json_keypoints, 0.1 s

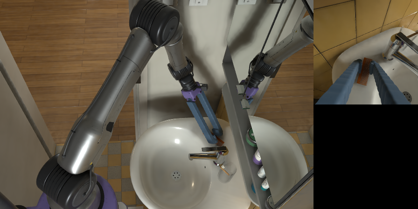R 380 -611 33, -38 -45 -81, -77 64 1, 27. Camera -374 -229 1383, 58 -7 -81, -8 -100 3
{"arm": {"points": [425.4, -557.4, 130.2, 398.1, -626.2, 32.8, 362.2, -596.5, 33.1]}}

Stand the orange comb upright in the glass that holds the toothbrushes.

{"arm": {"points": [425.9, -557.5, 126.9, 398.7, -626.2, 29.5, 362.8, -596.5, 29.8]}}
